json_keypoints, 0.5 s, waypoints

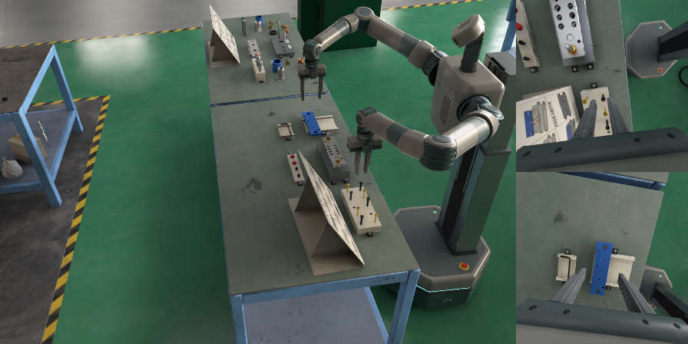R 635 -360 164, 0 0 -100, -100 -6 0, 76. L 526 221 138, 0 -1 -100, -100 -4 0, 26. Base. Camera 1010 1672 1360, -3 -78 -63, -100 8 -5
{"right": {"points": [635.0, -360.2, 283.7, 683.2, -357.3, 163.7, 587.0, -363.0, 163.7]}, "left": {"points": [526.2, 221.2, 258.2, 503.5, 219.6, 138.2, 549.0, 221.6, 138.2]}, "base": [0.0, 0.0, 0.000]}

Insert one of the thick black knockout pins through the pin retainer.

{"right": {"points": [634.9, -360.4, 283.9, 683.2, -357.9, 164.0, 587.1, -363.6, 163.8]}, "left": {"points": [522.2, 229.4, 206.3, 499.8, 228.7, 86.3, 545.4, 230.7, 86.4]}, "base": [-0.4, 0.5, -0.001]}
